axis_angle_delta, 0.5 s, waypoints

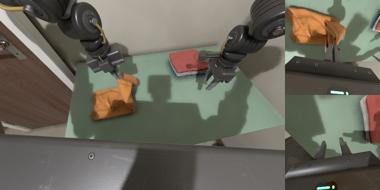R 435 -280 133, 0 0 -100, 100 0 0, 43. L 400 115 196, 6 -25 -97, 25 -94 25, 4. Base. Camera 118 4 528, 51 3 -86, 5 -100 0

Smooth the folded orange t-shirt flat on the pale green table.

right position: 0.0 -0.1 0.0
left position: 0.0 0.3 -0.1; rotation: -1.00 -0.02 0.05 0.2; gripper: 0.6
base: 0.0 0.0 0.0
